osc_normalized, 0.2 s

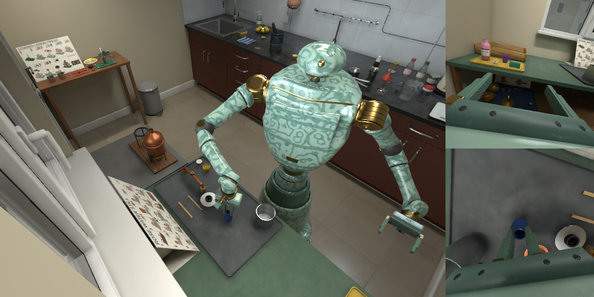R 491 -177 82, 10 2 -99, 16 -99 0, 22. L 290 498 86, 95 -31 -7, -31 -95 -5, 110. Base. Camera 1023 107 1058, -63 -36 -69, -48 88 -2

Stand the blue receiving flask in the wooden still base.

[0.001, 0.003, 0.202, 0.000, 0.000, 0.000, 0.67, 0.000, 0.000, 0.000, 0.000, 0.000, 0.000, -1.00, 0.000, 0.000, 0.000]
